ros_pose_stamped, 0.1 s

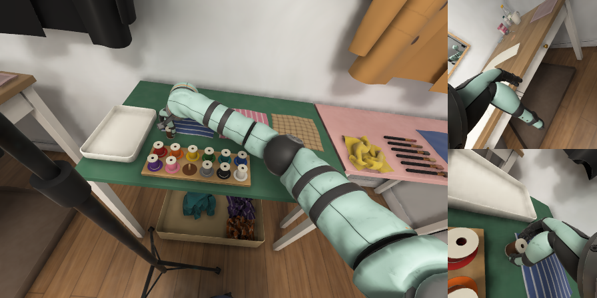R 728 -39 32, 0 0 -100, 92 38 0, 36, tips 13 15 104, 17 64 105, 3 64 105. L 432 529 167, 0 -1 -100, -71 -70 0, 81, tips 13 10 103, 18 -89 104, 3 -89 105. Base. Head -20 32. Camera 241 -29 486, 59 -29 -75, -32 -94 11
right_pose: {position: {x: 0.7276, y: -0.0395, z: 0.0323}, orientation: {x: -0.556, y: -0.831, z: 0.001, w: 0.000}}
right_gripper: {position: 0.0362}
right_thumb: {thumb_x: 0.0128, thumb_y: 0.0150, thumb_z: 0.1041}
right_index: {index_x: 0.0175, index_y: 0.0637, index_z: 0.1052}
right_middle: {middle_x: 0.0033, middle_y: 0.0640, middle_z: 0.1055}
left_pose: {position: {x: 0.4318, y: 0.5291, z: 0.1665}, orientation: {x: 0.923, y: -0.384, z: 0.002, w: 0.002}}
left_gripper: {position: 0.0806}
left_thumb: {thumb_x: 0.0127, thumb_y: 0.0103, thumb_z: 0.1033}
left_index: {index_x: 0.0178, index_y: -0.0890, index_z: 0.1043}
left_middle: {middle_x: 0.0034, middle_y: -0.0895, middle_z: 0.1053}
base: {forward: 0.0000, left: 0.0000, turn_left: 0.000}
head: {pan: -0.347, tilt: 0.559}

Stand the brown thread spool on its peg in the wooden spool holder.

right_pose: {position: {x: 0.7276, y: -0.0394, z: 0.0323}, orientation: {x: -0.556, y: -0.831, z: 0.000, w: 0.001}}
right_gripper: {position: 0.0283}
right_thumb: {thumb_x: 0.0127, thumb_y: 0.0183, thumb_z: 0.1041}
right_index: {index_x: 0.0175, index_y: 0.0587, index_z: 0.1052}
right_middle: {middle_x: 0.0033, middle_y: 0.0580, middle_z: 0.1055}
left_pose: {position: {x: 0.4319, y: 0.5292, z: 0.1664}, orientation: {x: 0.923, y: -0.384, z: 0.002, w: 0.002}}
base: {forward: 0.0000, left: 0.0001, turn_left: 0.000}
head: {pan: -0.346, tilt: 0.560}
